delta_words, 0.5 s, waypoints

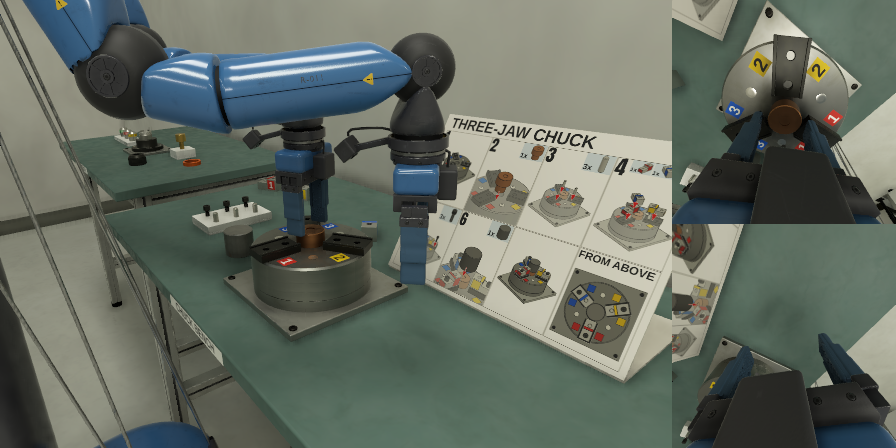R 92 255 554, 0 100 0, -20 0 -98, 94. L -54 275 742, 0 100 0, -49 0 -87, 60. Base. Camera 398, -1 35 93, 100 3 0

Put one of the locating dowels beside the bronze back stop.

R right 0 L left 77 down 12 away 180 ccw 27 close 30 B500500500
